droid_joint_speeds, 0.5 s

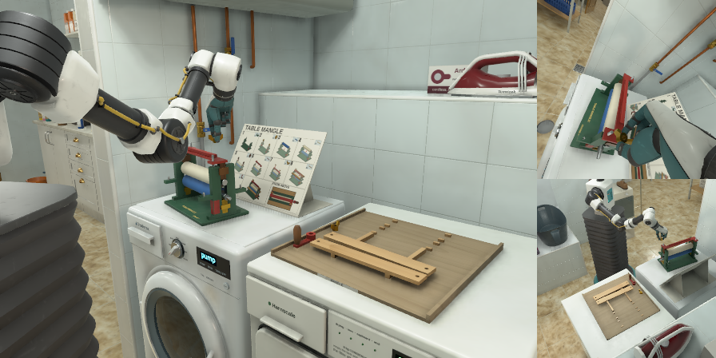R joints 55 6 74 26 -98 -28, 642 -221 1128, 0 0 -100, 82 57 0, 6, tips 15 31 124, 16 60 126, 7 44 66, -10 42 59, -22 40 53. Torso joints 443. Base. Camera -469 -641 1306, 94 22 -26, 22 -97 -2

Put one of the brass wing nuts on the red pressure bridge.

[0.12, -0.05, -0.18, 0.02, 0.01, -0.12, 1.00, 0.002, 0.006, -0.002, 0.001, -0.004, -0.001, 0.000, 0.002, -0.004, -0.001, 0.002, -0.005, -0.001, 0.003, -0.004, 0.000, 0.000, 0.000, 0.000]
